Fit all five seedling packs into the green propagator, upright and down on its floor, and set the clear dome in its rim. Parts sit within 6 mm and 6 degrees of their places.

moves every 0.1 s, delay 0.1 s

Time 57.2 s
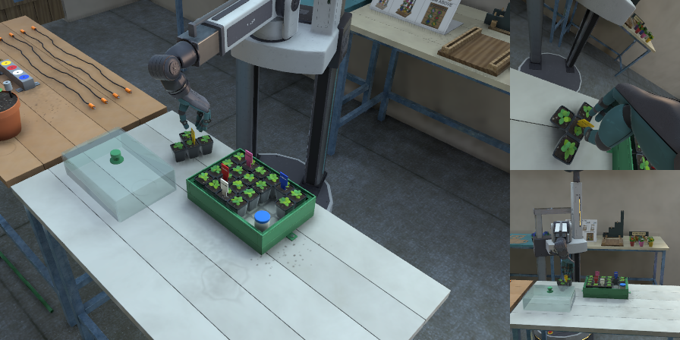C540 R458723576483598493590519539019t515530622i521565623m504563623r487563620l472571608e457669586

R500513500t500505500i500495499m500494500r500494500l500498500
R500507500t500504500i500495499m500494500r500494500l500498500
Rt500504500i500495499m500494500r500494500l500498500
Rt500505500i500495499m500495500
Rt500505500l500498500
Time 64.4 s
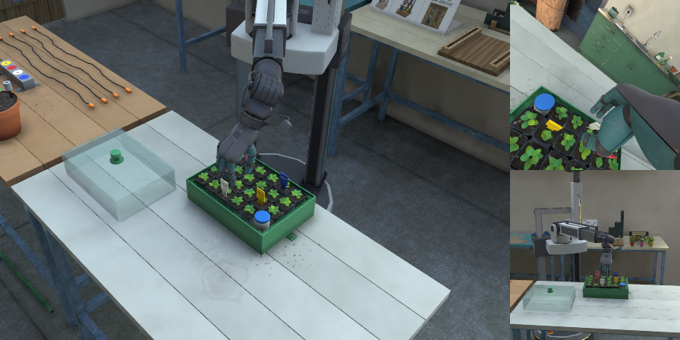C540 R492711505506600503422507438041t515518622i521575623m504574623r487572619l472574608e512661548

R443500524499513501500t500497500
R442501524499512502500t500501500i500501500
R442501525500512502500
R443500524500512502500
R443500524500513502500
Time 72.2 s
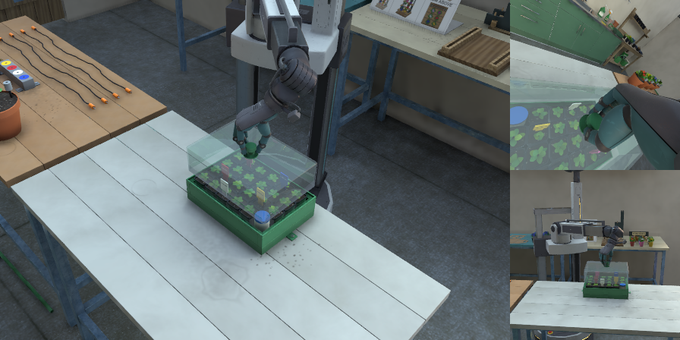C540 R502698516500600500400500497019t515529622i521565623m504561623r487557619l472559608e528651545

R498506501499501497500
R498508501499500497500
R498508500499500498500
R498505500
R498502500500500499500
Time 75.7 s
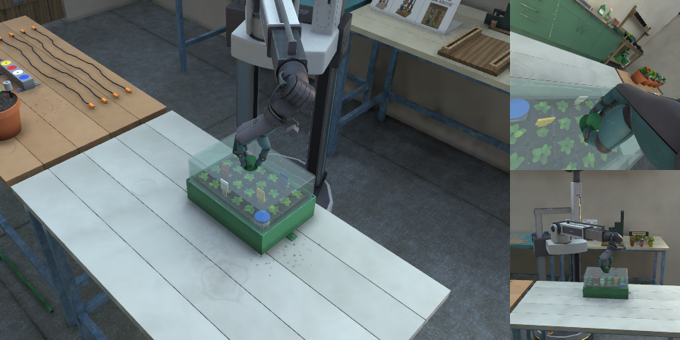C540 R502709516500600498400500498022t516527622i521566623m503562623r487557619l472560608e528661546

R498495500t500495500i500505500m500506500r500506500l500506500
R498490500t500491500i500509500m500512499r500508500l500510500
R499482500t500488500i500511500m500514499r500513500l500515500
R500474502i500510500m501512500r500517500l501514499
R500465509t499496500i500506500l501510499
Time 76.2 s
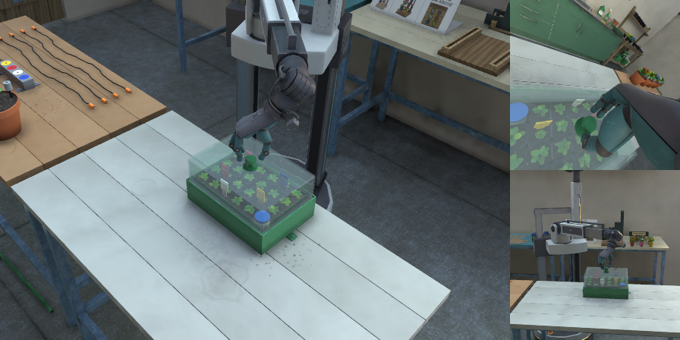C540 R502703516500600498400500498045t516516622i521576623m503575623r487570620l472573608e528657546

R501459517t499500500i500502500r500508500l500506499
R502459525m500501500
R502462529
R501469525
R500478515
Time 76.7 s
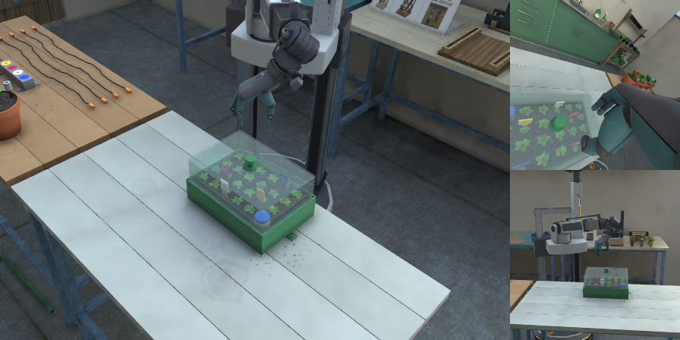C540 R503682528500600498400500498050t515515622i521580623m504580623r487580620l472581606e529639556

R499488506
R499497501
hold
hold
R498500500
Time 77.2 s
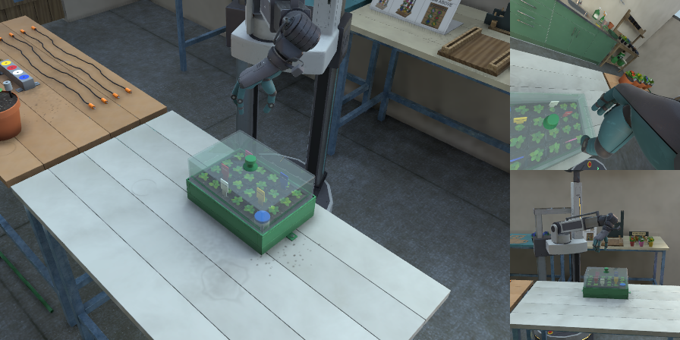C540 R503678531500600498400500498050t515515622i521580623m504580623r487580620l472582606e529635560

hold
hold
hold
hold
hold
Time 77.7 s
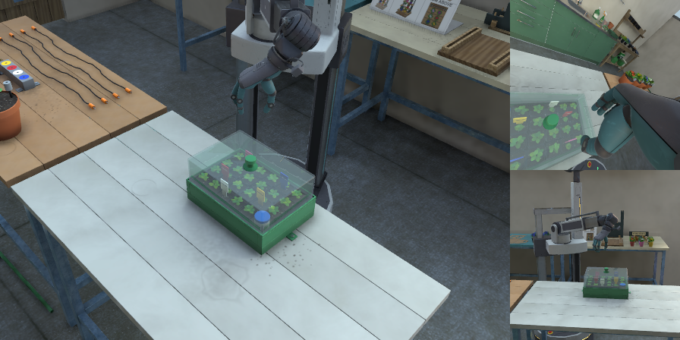C540 R503678531500600498400500498050t515515622i521580623m504580623r487580620l472582606e529635560

done
